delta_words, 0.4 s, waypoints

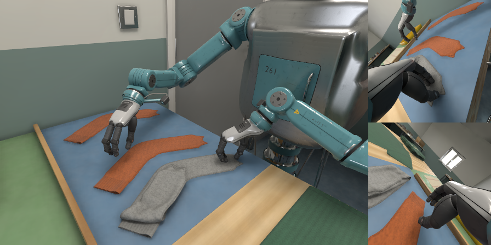R -174 348 490, -12 96 -25, -37 -27 -89, 44, tips 15 17 124, 21 76 125, 4 76 125. L 152 400 528, -2 100 8, 98 1 17, 23, tips 15 -26 125, 21 -63 125, 4 -65 125. Base. Camera 1216, 1 47 88, 100 -2 0

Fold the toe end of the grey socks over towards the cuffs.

R left 33 down 3 away 78 tipaway 3 cw 8 tipright 3 close 1t500499500i500500500m500500500 L right 1 down 2 tipaway 0 close 15t500492500i500509500m500507501
